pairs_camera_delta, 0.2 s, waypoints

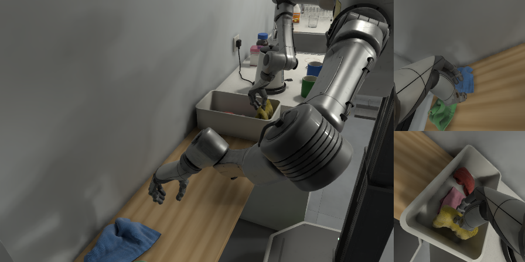R 304 -107 1427, 35 86 37, -82 9 56, 1, tips 18 44 133, 24 61 135, 7 62 135, -11 56 131. L -78 192 906, -1 83 55, 99 8 -10, 32, tips 15 -27 134, 25 -75 135, 7 -75 135, -11 -75 131. Camera 818, -6 -84 -54

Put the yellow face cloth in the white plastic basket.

R: position x=-17 y=+6 z=+14 rotation rx=-2.3 ry=+3.0 rz=-3.7 grip=-1 thumb thumb_x=+3 thumb_y=+28 thumb_z=-14 index index_x=-2 index_y=-17 index_z=-7 middle middle_x=+0 middle_y=-9 middle_z=-5 ring ring_x=+0 ring_y=+0 ring_z=+0 | L: position x=+0 y=+1 z=-1 grip=-1 thumb thumb_x=+0 thumb_y=+0 thumb_z=+0 index index_x=+0 index_y=+0 index_z=+0 middle middle_x=+0 middle_y=+0 middle_z=+0 ring ring_x=+0 ring_y=+1 ring_z=+0
